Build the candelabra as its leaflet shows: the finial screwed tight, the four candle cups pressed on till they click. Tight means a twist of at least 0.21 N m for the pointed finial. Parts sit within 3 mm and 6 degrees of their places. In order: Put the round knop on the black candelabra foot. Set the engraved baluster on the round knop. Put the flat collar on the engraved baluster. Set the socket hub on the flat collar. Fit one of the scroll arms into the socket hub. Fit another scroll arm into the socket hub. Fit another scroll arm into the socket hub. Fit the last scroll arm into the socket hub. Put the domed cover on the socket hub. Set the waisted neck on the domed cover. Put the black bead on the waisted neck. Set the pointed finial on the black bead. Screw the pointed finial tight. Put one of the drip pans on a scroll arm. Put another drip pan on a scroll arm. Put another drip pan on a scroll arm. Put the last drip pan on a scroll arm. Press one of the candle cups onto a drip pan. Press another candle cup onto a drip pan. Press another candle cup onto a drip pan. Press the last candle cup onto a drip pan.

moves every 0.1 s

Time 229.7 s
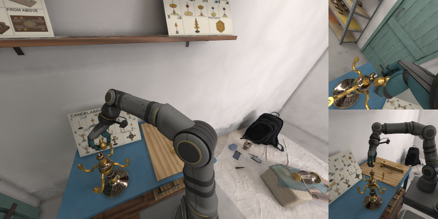C536 R433599321500600500416501445020t513522604i520555605m505555605e517556293

R482494478499494500500
hold
R497499496
hold
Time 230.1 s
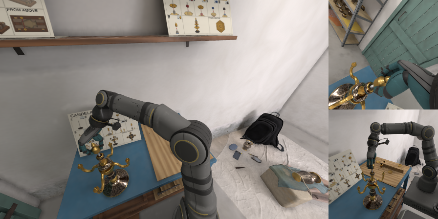C536 R429598317500600500419500442020t513522604i520555605m505555605e515556295

hold
hold
hold
hold
R501499502
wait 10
R501501500
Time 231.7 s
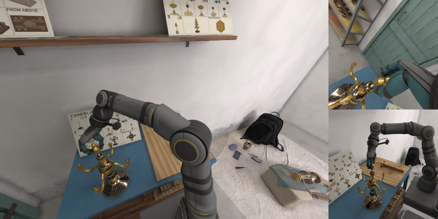C536 R429598317500600500418500442020t513522604i520555605m505555605e515557295

R501503500
R502505500
R502506500
R501507501
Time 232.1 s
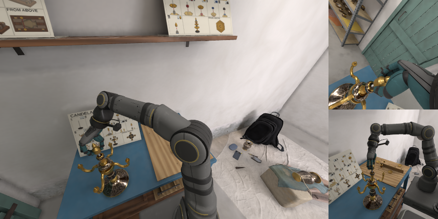C536 R429599317500600500418500442020t513522604i520555605m505555605e516556294

R501507501
R500507501
R501508500
R501508500
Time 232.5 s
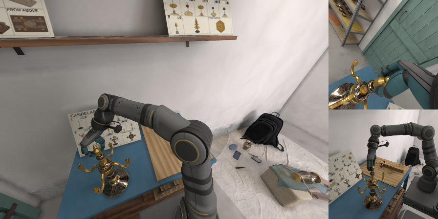C536 R429602317500600500418500442020t513522604i520555605m505555605e516556295

R501508500
R501507501t500518495i499491498
R501506501
R501505501
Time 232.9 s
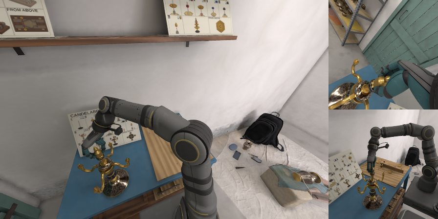C536 R429604317500600500418500442020t513522604i520555605m505555605e516556295

R501499501
hold
hold
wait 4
Rt500515496i498492498m500492498e498498495
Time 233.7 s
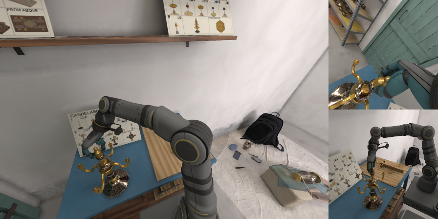C536 R429604317500600500418500442020t513522604i520555605m505555605e516556295

Rt500513497i498493498m500493498e494497490
Rt500512497e491496486
R501500501i499493498m500493497e490497485
Rt500511497i499494498m500494497e491497485
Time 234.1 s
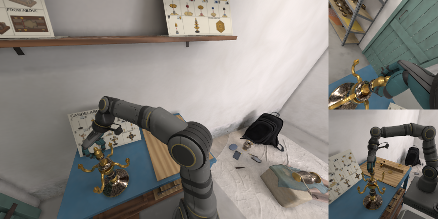C536 R429604317500600500418500442021t513522605i519555605m505555605e514556292

Re491498486
Rm500494498
Re492499488
hold
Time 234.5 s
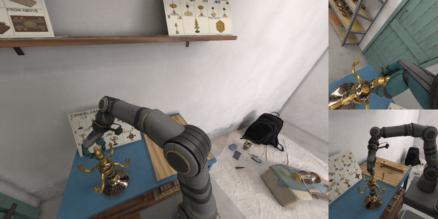C536 R429604317500600500418500442021t513522604i519556605m506556605e511555288

Rt499510498e491499488
hold
R501499501501502500500e494499489
R501500501500505500500
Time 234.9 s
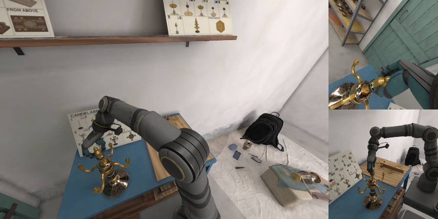C536 R429604317500600500418500442021t513521605i519555605m506556605e509555285

R500500501500517500500
R500500501500536500500t500509498i500495499m500495498
R500500502500553500500
R501500502501564500500t501508498i500496499
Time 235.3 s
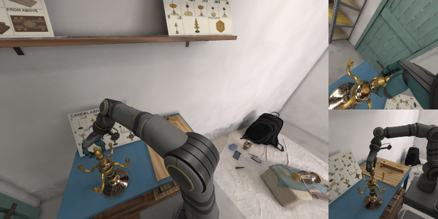C536 R429604317501600500405501468021t512521605i520555605m506556605e513553280

R501500502501568500500
R501500502501568501500t501507498
R501500502501568501500t501508498i499495499
R501499502501567501500t501509498i498494499m499494498
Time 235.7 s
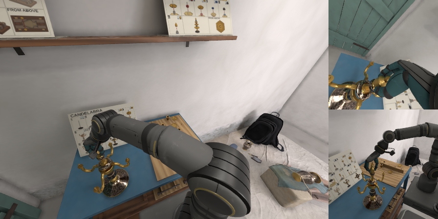C536 R429604318502600499407502538021t512522604i520556605m506556605e522551272

R501499502501568501500
R501499502501569501500
R501499502502570501500t501509498m500493498
R501500502502571500500
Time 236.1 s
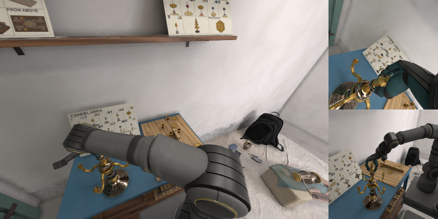C536 R429604317500600498454502589021t512522604i519556606m505556605e518552272

R502500502502571500500
R502500502501571500500
R502500501501564499500
R502500501501545499500i500496499m500496499
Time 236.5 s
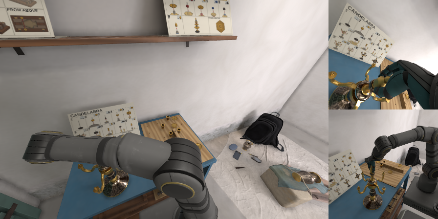C536 R429604318499600499526501597021t512521604i519555605m506555605e503555279

Rt501509498
hold
Rt502508499i499497499
Rt502507499m500497499
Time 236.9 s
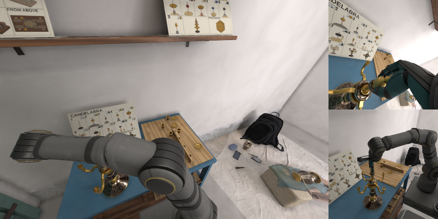C536 R430604318500600500546500589022t512521604i520555605m506555605e498558281

hold
R501500501500499500500t501504499i500498499m500498499
R501500501500496500500t500501500i500499500m500499500
R501500501500486500500t499499500i500501500m500501500
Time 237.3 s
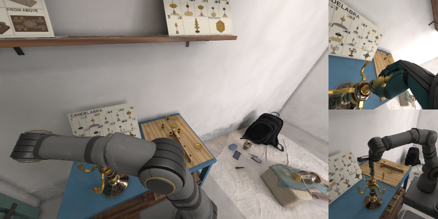C536 R430604318500600500545500589023t513520605i520555605m506555605e498558281

R501500501499466500500t499499500i500502500m500502500
R501500501499447500500t499498500i500503500m500503500
R501499500500434500500t500498500i500503500m500503500
R501499500500428500500t500497500m500503500
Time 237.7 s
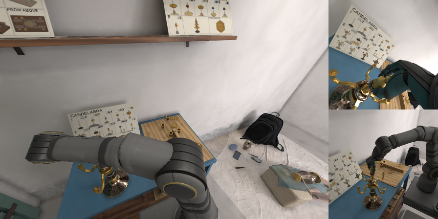C536 R429605318500600499503501600028t512518605i520558605m506558605e509554277

R500499500500426501500t500499500i500503500
R500499500500427501500t500501500
R500498501500429502500
R500497502501430502500
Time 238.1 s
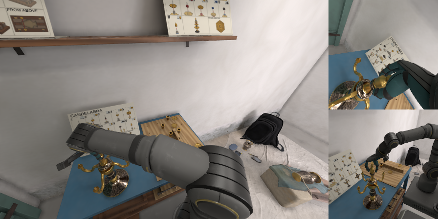C536 R429605317502600499432502574030t513517605i520561605m506560605e521551271

R500497503500431503500
R500497503500430503500
R499498502500429503500
R499498501500426502500
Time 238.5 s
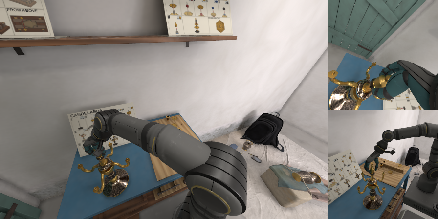C536 R430605317502600500401502510030t513518605i520561605m506560605e520552274

R499498501499425502500
R499498501499424502500
R500498501498425501500
R501499500498428501500e449528540
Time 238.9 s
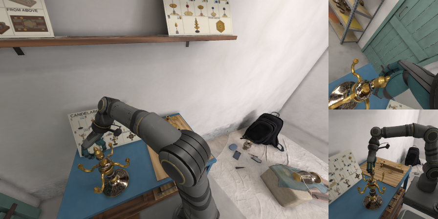C536 R429604317501600502422501437030t513518605i520561605m506560605e507555285

R501500500498447500500
R502500501498468500500
R501500500
hold
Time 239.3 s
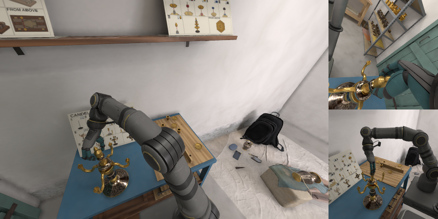C536 R429604317500600500458500409030t513518605i520561605m506560605e498561293

hold
hold
R501499501500503500500t500504500i500497500m500497500
R501499501500509500500t500505500i500495500m500496500
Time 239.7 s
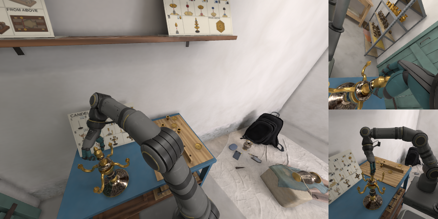C536 R429604317500600500458500409027t513519605i520560605m506559605e497562293

R501499501500526500500t500502500i500497500m500498500
R501500500500543500500t500505499m499499500
R501499500500556500500t501509498i500498499m499498499
R501499500500562501500t501512497i499497499m499496499
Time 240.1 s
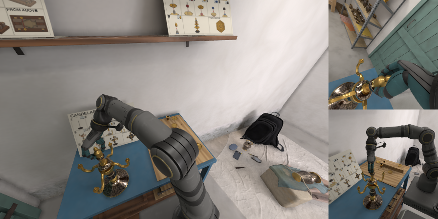C536 R429604317501600500425501434023t511522605i520557605m505557605e504557287

R501499500500565501500t503511497i499496499
R500499500500566501500t503512497i499495499m500495499
R500499500500566500500
R500499501500562501500t503511498
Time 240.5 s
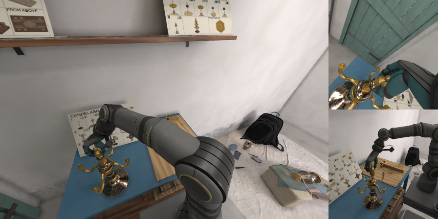C536 R429605318501600499400501497021t511523604i520557605m505556605e517552277

R499498501501546501500
R499498500501527502500
hold
Rt503510497i500496499m500497498
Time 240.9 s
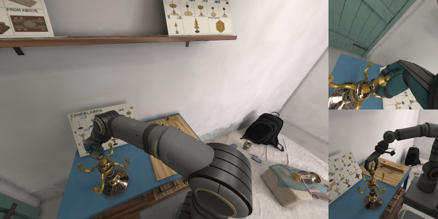C536 R429604318500600500404500529022t512522605i520557605m505556605e522551272

hold
Rt503509498m500498499
R500499501500503500500t503511497i499496499m500497499
R500499501500519499500
R500499501500538499500t503512497m500496499
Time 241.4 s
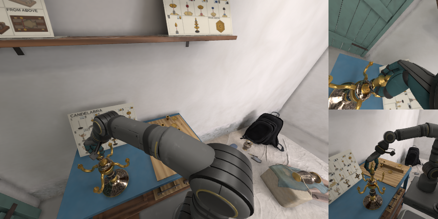C536 R429605318500600500406500533022t512522604i520557605m505556605e522551272

R500499500500554499500
R500499501501563500500
R500499501501566501500
R500498502502567501500
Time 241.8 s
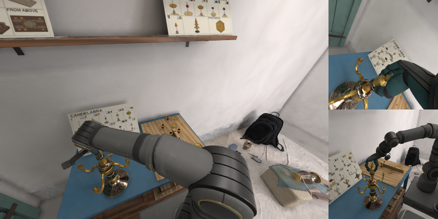C536 R430605317501600498440502580021t512523604i520557605m505556605e520551271

R500498502502567501500
R500499502502567500500
R500499503502567500500
R500499502501564499500
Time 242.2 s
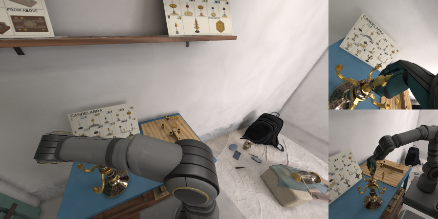C536 R429605317500600499505501600021t512522604i520557605m505556605e508554277

R501499502501548499500
R501499502501529499500
hold
hold
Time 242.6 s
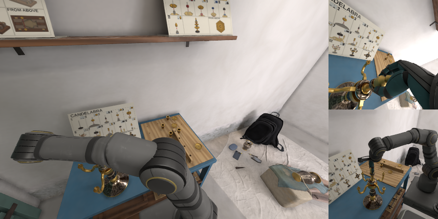C536 R432603317500600500545500590021t512522604i520557605m505556605e501556281

hold
hold
R501499503500497500500t502508498m500497499
R501499503500490500500t501503500i500499500m500499500
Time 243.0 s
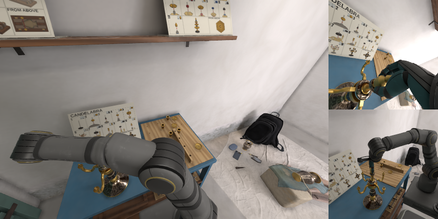C536 R432603317500600500544500590022t512522604i520557605m505556605e501556281

R501499503500472500500t500499500i500501500m500501500
R501499502500453500500t500499500i500502500m500502500
R501499502500437500500t500499500i500503500m500503500
R501499501500429500500t500499500i500503500m500503500
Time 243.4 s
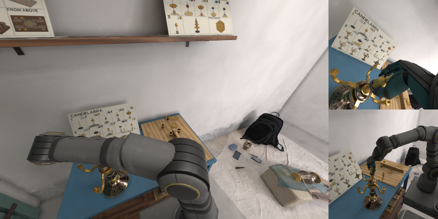C536 R429605318500600500500500600027t512519605i520559605m505558605e507554278

R501499500500426500500i500501500
R501499500500426500500t500500499
R501498501501427501500t500499500
R500498502501429502500i500501500
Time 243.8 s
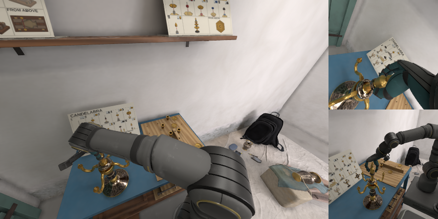C536 R429605317502600499430502571029t512518604i520560605m505560605e520551271

R500497503501431502500m500501500
R500497503500431502500
R499498502500429502500
R499498501499426502500
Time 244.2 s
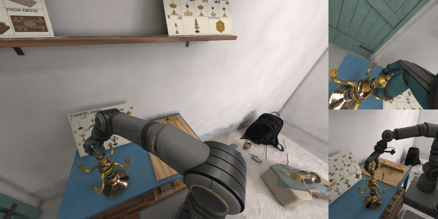C536 R430605317502600500400502507030t512518605i520561605m505561605e520551274

R498498500499425502500
R499498500499424502500
R500498501499424502500
R501499501498425501500e447527542
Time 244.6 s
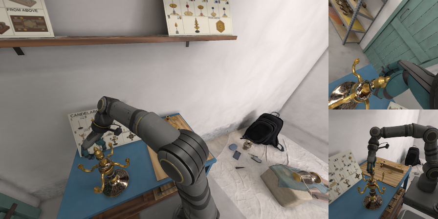C536 R429604317501600501425502434030t512518605i520561605m505561605e508555284

R501500501498440501500
R501500501498461500500
R501500500
hold
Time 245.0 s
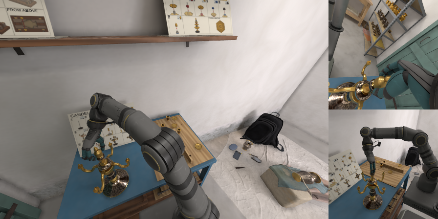C536 R429605317500600500459500409030t512518605i520561605m505561605e498561293

hold
hold
R501500500500503500500t501502500m500499500
R501500500500510501500t501505500i500496500m500495500
R501499500500528500500
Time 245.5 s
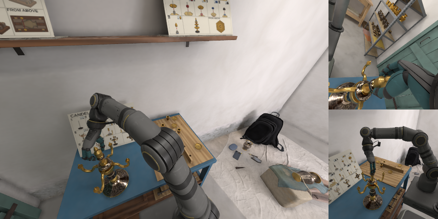C536 R429605317500600500457500410028t513519605i520560605m505560605e498561292

R500499501500548500500t500504500i500496500
R501499501500563500500t500503499i500501500m500500499
R501499501500571500500t501507498i500499500m500499499
R501499501500573501500t502511497i500497499m500497498
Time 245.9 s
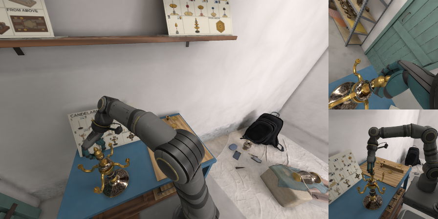C536 R429605317501600500416501445024t512521605i520558605m505557605e508555283

R501499501500574501500t502511497
R501499500501572501500t502511498i499496499m500495499
R500498500501570501500t502510498i499496499
R500498500501569501500
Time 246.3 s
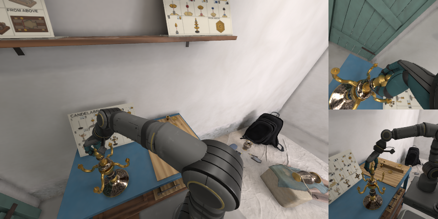C536 R430605318502600499402502519021t511523604i520558605m505557605e520552274

R499498500501568502500i499495499
R499498501502569501500
R499498501502571501500
R499498502502573501500
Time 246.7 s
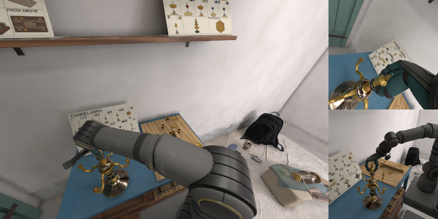C536 R430605317502600498439503579021t511523604i520558605m505557605e520551271

R500498502503575501500
R500498502503575500500
R500498502502575500500
R501499502502562500500
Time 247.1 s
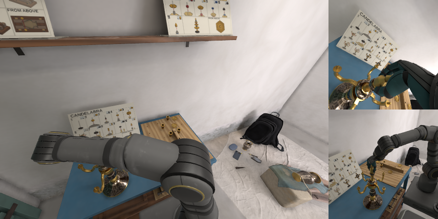C536 R429605317500600499512501599021t511522604i520557605m505556605e507554278

R501499502502541500500
hold
hold
hold
